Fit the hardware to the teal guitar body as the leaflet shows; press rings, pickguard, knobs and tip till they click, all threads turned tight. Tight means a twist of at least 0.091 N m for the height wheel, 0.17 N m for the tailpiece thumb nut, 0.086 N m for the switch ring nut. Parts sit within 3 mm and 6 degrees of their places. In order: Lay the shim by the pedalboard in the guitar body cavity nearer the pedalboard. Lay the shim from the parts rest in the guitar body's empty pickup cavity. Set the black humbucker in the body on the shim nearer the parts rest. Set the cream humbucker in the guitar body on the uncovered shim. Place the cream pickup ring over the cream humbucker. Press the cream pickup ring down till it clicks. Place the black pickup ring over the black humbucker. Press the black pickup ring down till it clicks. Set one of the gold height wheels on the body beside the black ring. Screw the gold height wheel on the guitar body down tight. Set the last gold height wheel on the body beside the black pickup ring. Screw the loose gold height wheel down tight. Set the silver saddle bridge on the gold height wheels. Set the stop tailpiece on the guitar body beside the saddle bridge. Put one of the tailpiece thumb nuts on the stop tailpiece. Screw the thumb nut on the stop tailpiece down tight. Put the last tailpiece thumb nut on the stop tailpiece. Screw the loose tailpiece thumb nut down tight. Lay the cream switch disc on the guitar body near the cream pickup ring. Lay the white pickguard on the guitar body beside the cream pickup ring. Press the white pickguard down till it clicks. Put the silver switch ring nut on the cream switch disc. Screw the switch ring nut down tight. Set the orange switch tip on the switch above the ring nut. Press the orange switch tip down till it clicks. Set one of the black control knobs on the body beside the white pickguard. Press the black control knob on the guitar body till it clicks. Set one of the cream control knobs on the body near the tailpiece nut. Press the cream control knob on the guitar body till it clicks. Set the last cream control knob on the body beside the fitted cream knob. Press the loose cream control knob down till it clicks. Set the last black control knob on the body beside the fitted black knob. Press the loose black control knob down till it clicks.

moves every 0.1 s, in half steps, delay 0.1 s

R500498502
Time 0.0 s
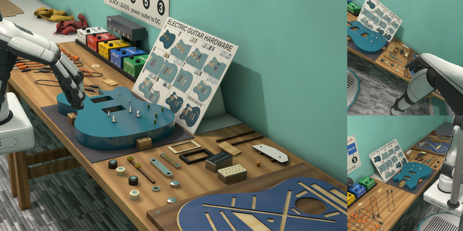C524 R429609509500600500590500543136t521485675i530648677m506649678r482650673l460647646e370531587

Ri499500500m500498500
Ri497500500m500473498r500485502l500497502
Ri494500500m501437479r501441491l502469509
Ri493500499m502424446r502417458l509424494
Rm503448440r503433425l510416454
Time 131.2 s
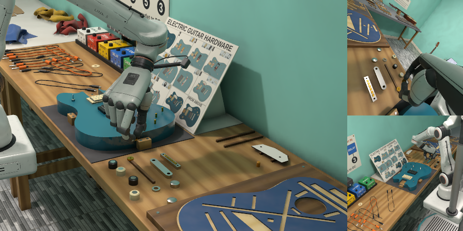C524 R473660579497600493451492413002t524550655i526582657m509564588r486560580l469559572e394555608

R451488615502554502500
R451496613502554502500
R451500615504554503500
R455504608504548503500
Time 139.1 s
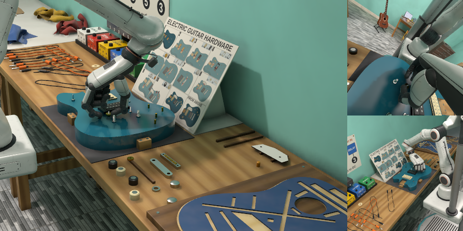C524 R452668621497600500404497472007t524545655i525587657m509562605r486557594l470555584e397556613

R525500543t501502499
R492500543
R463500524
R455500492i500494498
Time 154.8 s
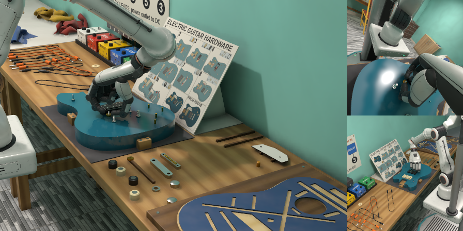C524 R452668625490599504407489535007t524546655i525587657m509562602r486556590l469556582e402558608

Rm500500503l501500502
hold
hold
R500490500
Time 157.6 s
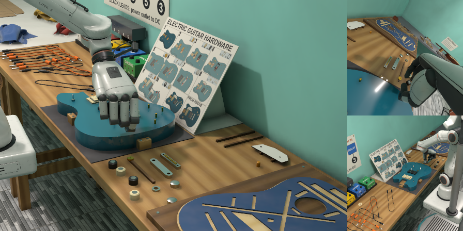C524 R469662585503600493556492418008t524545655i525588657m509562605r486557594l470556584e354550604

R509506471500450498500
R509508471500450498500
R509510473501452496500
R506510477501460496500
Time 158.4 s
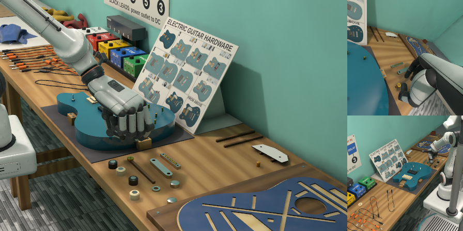C524 R472666576506600497592493461008t524545655i525588657m509562605r486557594l470556584e350550609

R501506492500486498500
R501506492500488498500
R501506492500488500500
R503506494500488500500
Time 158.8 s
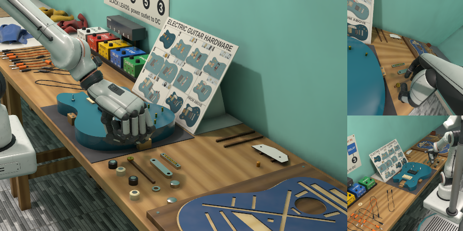C524 R472667575507600497595492470008t524545655i525588657m509562605r486557594l470556584e353550609

R503506496500488500500
R501506496500486500500
R501508494500486500500
R503510494500486498500
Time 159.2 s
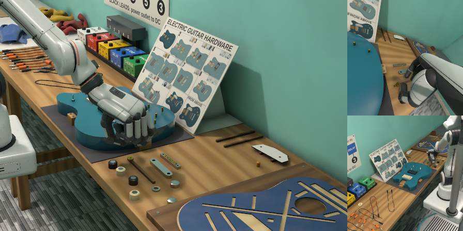C524 R473669573507600498598493480008t524545655i525588657m509562605r486557594l470556584e356550608

R503512496500484498500
R501514496500482500500
R503516494500480500500
R503520496500482500500
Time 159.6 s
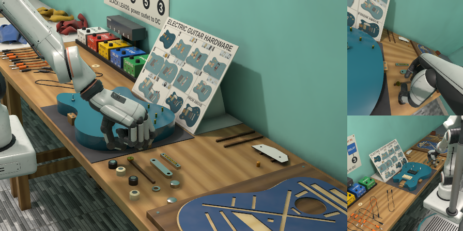C524 R473672573507600499599493493008t524545655i525588657m509562605r486557594l470556584e361549606

R500518498500484498500
R500512500500488498500
R500506498500494500500
hold
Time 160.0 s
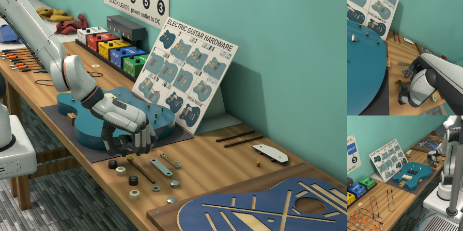C524 R474675572508600500600492502008t524545655i525588657m509562605r486557594l470556584e365549604

hold
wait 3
R500502502
hold
hold
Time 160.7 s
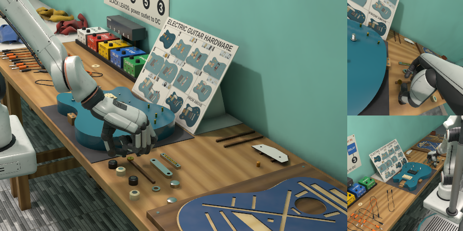C524 R474675572508600500600492502008t524545655i525588657m509562605r486557594l470556584e365549604

hold
R498500502
R495504505
R495506507
R495506507
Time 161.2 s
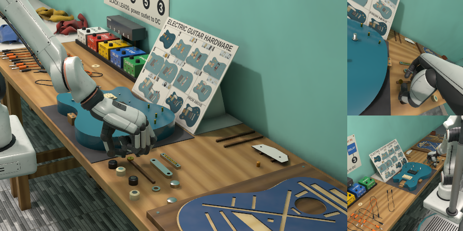C524 R473676573508600500600492502008t524545655i525588657m509562605r486557594l470556584e365549604

R497508506
R499510506
R499510506
R499508508
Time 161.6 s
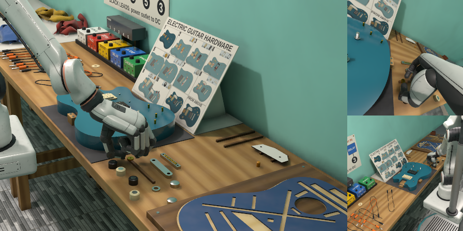C524 R473678574508600500600492502008t524545655i525588657m509562605r486557594l470556584e366549604

R501508508
R501510506
R500510502
R500510500
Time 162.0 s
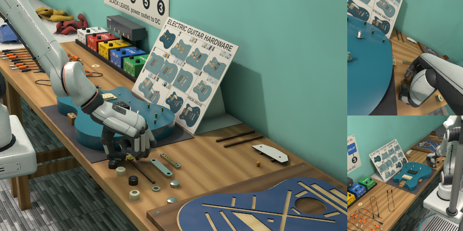C524 R473680576508600500600492502008t524545655i525588657m509562605r486557594l470556584e367549604

R500510500
R500498500
R500498500
hold
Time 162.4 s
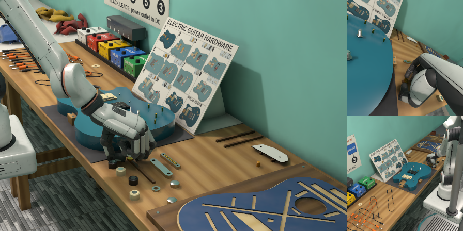C524 R473681576507600500600493502009t524545654i525588657m509562605r486557594l470556584e367549603

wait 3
R500490500500498498500
R500482500
R500484498
hold
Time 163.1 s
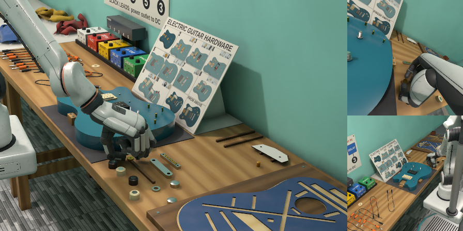C524 R473678576508600500600492502009t524545655i525588657m509562605r486557594l470556584e366549604

hold
hold
Rt500505500i500495500
hold
Rt500505500i500495500
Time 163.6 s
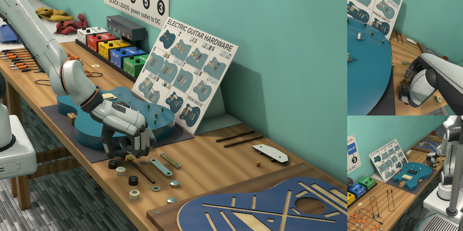C524 R473678575508600500600492502005t524548655i525586657m509562605r486557594l470556584e366549604

Rt500503500i501495500
Ri501495500
Rt500498499i500499499
Rt500501498i500497497m500499499r500500499l500500499
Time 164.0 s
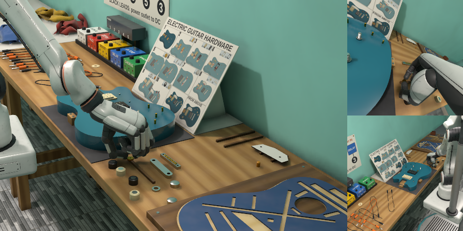C524 R473678575508600500600492502001t524550655i526582658m509562605r486557594l470556584e366549604

Rt501504497i501496497m500499495r500500496l501500496
Ri501497499
Rm500500495r500500496l501501496
Rt500505499i500496499m500500495r500500496l501501496
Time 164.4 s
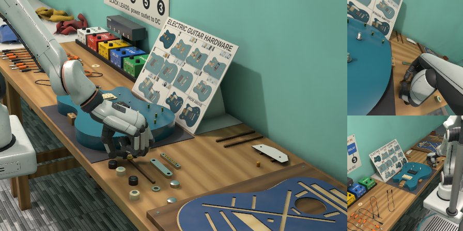C524 R473678575508600500600492502001t525550654i526581657m509561600r486557590l470556581e366549604

Ri500495498r500501496
Rm500500496r500501496l500501497
R498498500t501505498m500500496r500501496l500501497
R498492500m500500496r500501496l500501497
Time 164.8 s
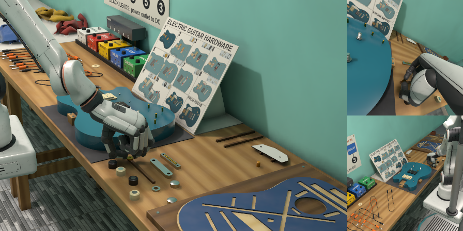C524 R473678575508600500600492502000t524550655i526581657m509562595r486558585l470558576e365549604

R500486502m500501496r499501496l500501497
R500482500
R500480502500498500500m500502498r499502498l500501499
R500476502500494500500
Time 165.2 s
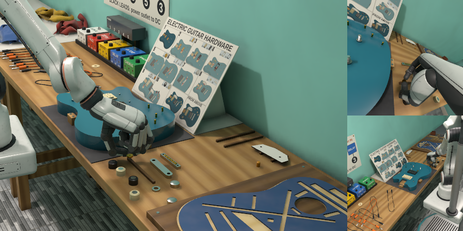C524 R473675575509600500600491503001t524550655i526581657m509563590r486559580l469559573e363549606

R499460518500484500500
R498440546502470502500
R496436579500454502500
R493454606500444502500
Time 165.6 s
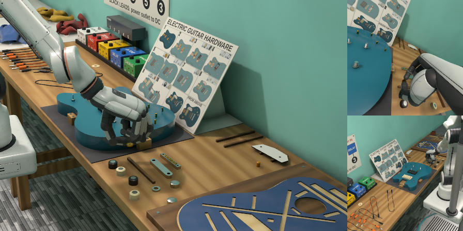C524 R473665582508600501598492519001t524550655i526581657m509564589r485560580l469559573e357550608

R494474623502438500500
R495488631504434501500
R495494631504436501500
R494500625504440503500
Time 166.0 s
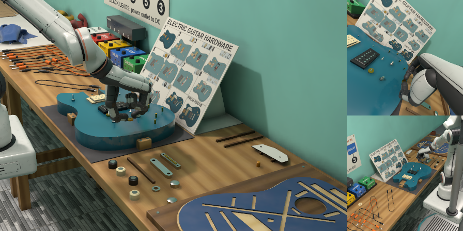C524 R471660608507600503579493561001t524550655i526581657m509564589r485560580l469559573e358550607

R496504613504448501500
R496508591506460501500
R496510566506470501500
R499510538504480501500
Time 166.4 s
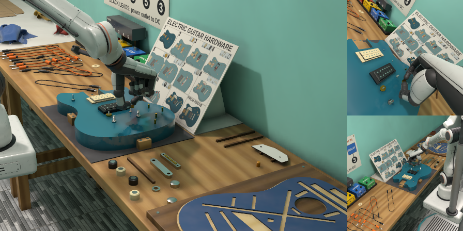C524 R470661630504600505554494584001t524550655i526581657m509564589r485560580l469559573e366549605

R499510518504488499500
hold
hold
hold
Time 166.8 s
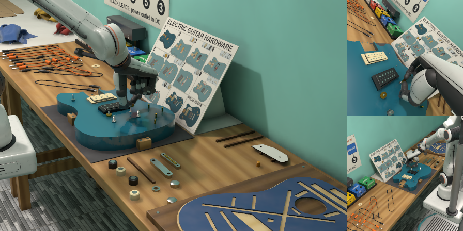C524 R470663634504600507547492588001t524550655i526581657m509564589r485560580l469559573e368549605

R495500505502500500500
R492502509
R493504505
hold
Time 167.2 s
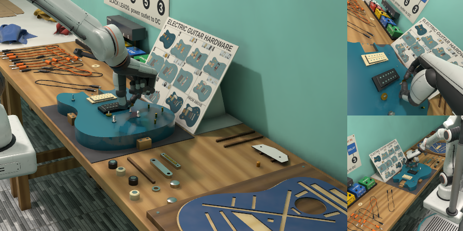C524 R469663635504600508547492588001t524550655i526581657m509564589r485560580l469559573e368549605

R500502500
R500502500
R500504500
R498504500
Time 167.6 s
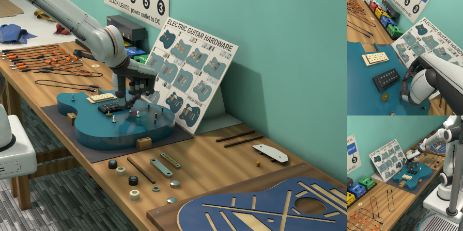C524 R469664635504600508547491588001t524550655i526581657m509564589r485560580l469559573e368549605

hold
hold
R500500500
hold
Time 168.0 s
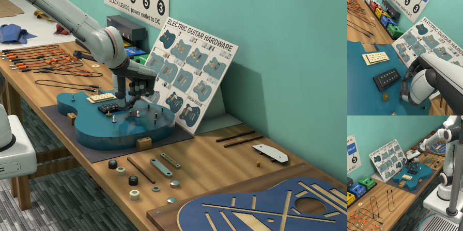C524 R469664635504600508547491588001t524550655i526581657m509564589r485560580l469559573e368549605

Rt501506497i501494497r500501499
R500504500
R500508500t501507497
R498512500
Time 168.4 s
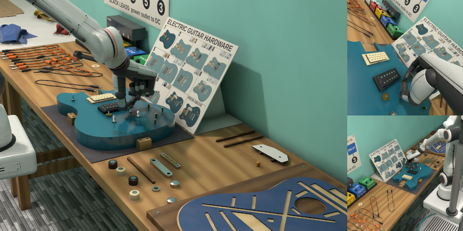C524 R469665635504600508547491588001t524550655i526581657m509564589r486561580l469559573e369549605

R498512500t501505498i501495498
Rt500502499i500498499
Rt500499500i500501500
Rt500498500
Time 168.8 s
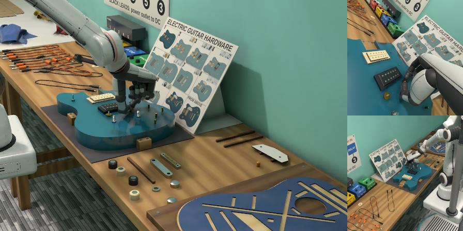C524 R469667635504600508547492588002t524549655i526582657m509564589r486561579l469559573e370549605

Rt500497500i500502500
Rt500497500i499505500m500499505r500498503l500499502
Rt500499500m500498510r500497509l501497507
Rm500498511r500499507l501498504
R500500498i500500499m499500508r500499504l501498507
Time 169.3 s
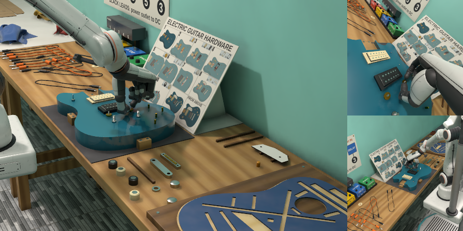C524 R469667635504600508547491588006t524547655i525587657m510562597r486558586l469557577e370549605

R505506495495500503500m499500503r500500503l501499506
R512510492491500505500m500500503
R520508489m500500503r500500503
R522502488r500500503l500500501
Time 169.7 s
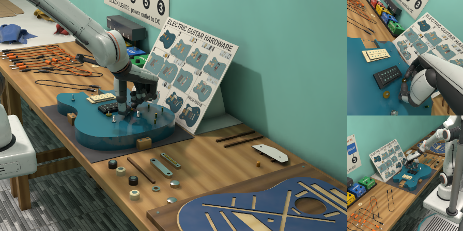C524 R471669634502600504547496588006t524547655i525587656m509561603r486558590l470556583e373550604

R514500490r500500503
hold
R500498498m500500501r500499502
hold
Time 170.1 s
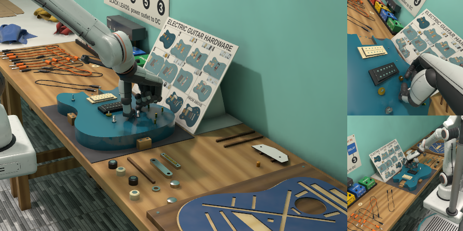C524 R473669632502600504547496588006t524547655i525587656m509561604r486558593l469556584e375550604

R500498502
R499500516
R497500530
R476500530
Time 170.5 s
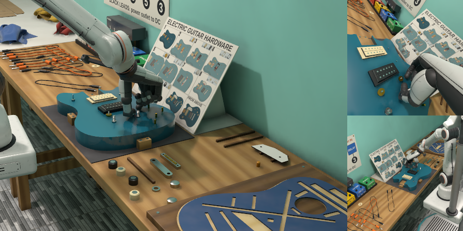C524 R473669634502600504547496588006t524547655i525587656m509561605r486557594l469556584e375550604

R458498519
R455500490t505504499
R472500463500500500500t506506498
R510500453t502503499
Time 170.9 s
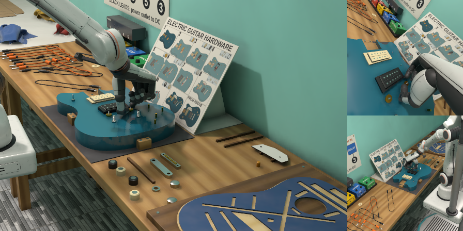C524 R467668635502600504547495588009t524546655i524591658m509561605r486557594l469556584e368549605

R535504466t499500500
R538506503i501492498
R517504544i501494498
R485498550i500498500
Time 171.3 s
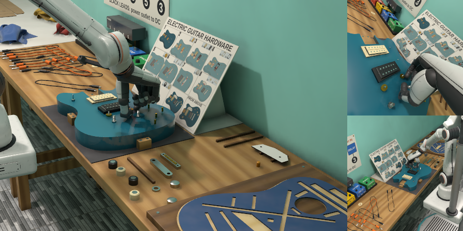C524 R473669633501600504547496588005t524547654i525586656m509561605r486557594l469556584e375550604

R461498526i500501500
R457500490t504504499
R474500463t505506498i500501500
R510500453t502502500
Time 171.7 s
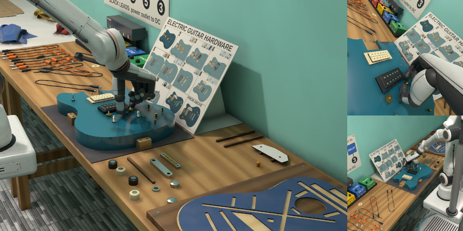C524 R467668635502600504547496588009t524546655i524592658m509561605r486557594l469556584e368549605

R535504464t500500501i501493498
R538506501t499499500i501491498
R519506544
R485498550i500499500
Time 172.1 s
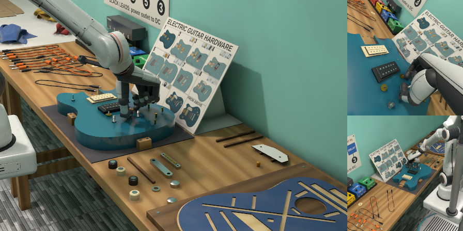C524 R473669632501600504547496588005t525547655i525585656m509561605r486557594l469556584e375550604

R461496526i500501500
R457498490t504505499
R474502463t504506499i500501500
R509502451t501502500
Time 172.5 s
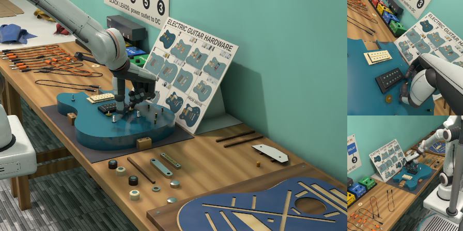C524 R467668635502600504547496588009t524546654i525592658m509561605r486557594l469556584e368549605

R535504464i501494498
R538506503i500491498
R519506544
R485500548i500499500
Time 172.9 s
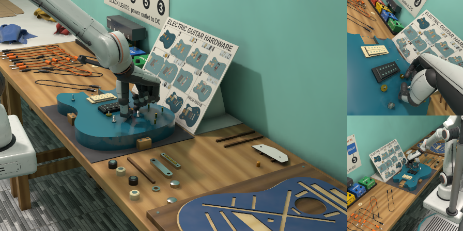C524 R473669633501600504547496588005t525547655i525586656m509561605r486557594l469556584e375550604

R461498526i500501500
R457498492
R474500463t504506498
R509502451t501502499
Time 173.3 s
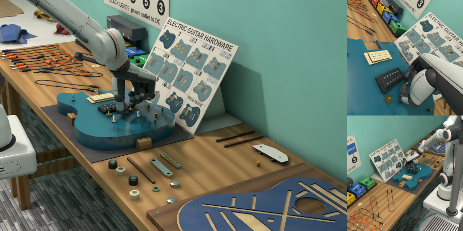C524 R467668635502600504547496588008t525546655i524591658m509561605r486557594l469556584e368549605

R535504464i501494498
R538506503t499499501i501492498
R519504544i501494499
R485498548i500499500
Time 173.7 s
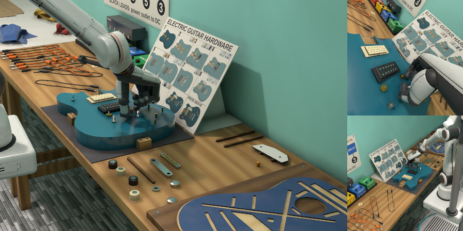C524 R473669633501600504547496588005t525547655i525586656m509561605r486557594l469556584e375550604

R461498526
R455500492i499501500
R474500463t504506498
R509502451
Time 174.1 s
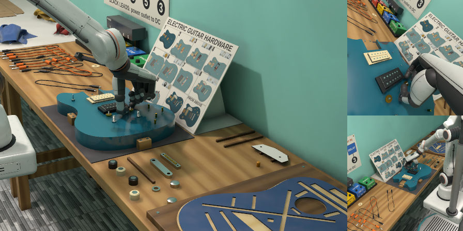C524 R467668635502600504547496588009t524546655i524591658m509561605r486557594l469556584e368549605

R536504460t500501500i501494498
R537506486i501492498
R522504514t499499500i501494498
R507498518i500499500
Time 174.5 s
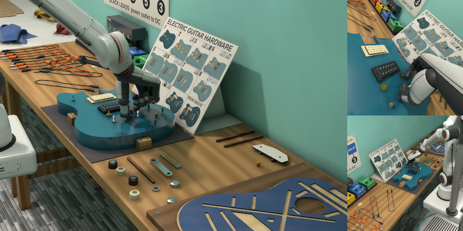C524 R473669630501600504547496588005t525547655i525586656m509561605r486557594l469556584e375550604

hold
hold
R500500498500500500500i500501500
R500500500
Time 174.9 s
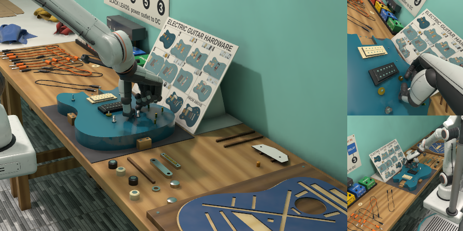C524 R473669632502600503547496588006t524547654i525586657m509561605r486557594l469556584e375550604

hold
R500498502
R499498516
R495498530
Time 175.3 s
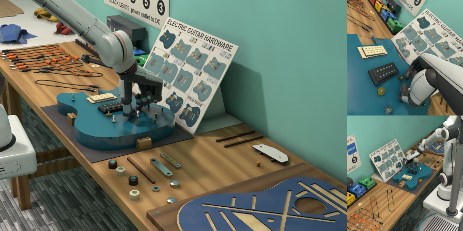C524 R473669633501600503547496588006t524547654i525587656m509561605r486557594l469556584e375550604

R476500530
R458500517
R457500490t505504500
R474502463t505506500
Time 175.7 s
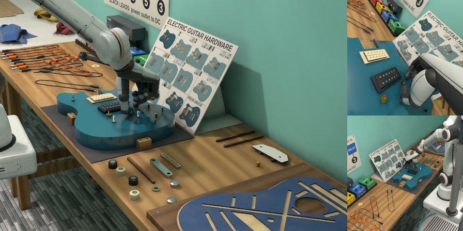C524 R468668637501600503547497588009t522544655i525587656m509561605r486557594l469556584e369549605

R508502453t501502500
R535504464i501493498
R538506503t499499500i501491498
R519506544i501493498
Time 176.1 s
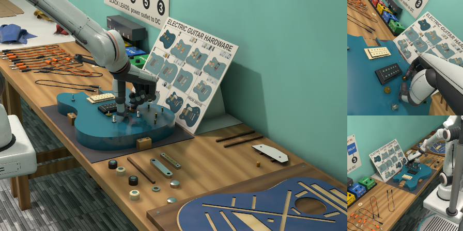C524 R471668630502600504547496588006t525548655i525588657m509561605r486557594l469556584e374550604

R485500548i500499500
R461496524i500501500
R457498492t504504499
R474502463t504506498
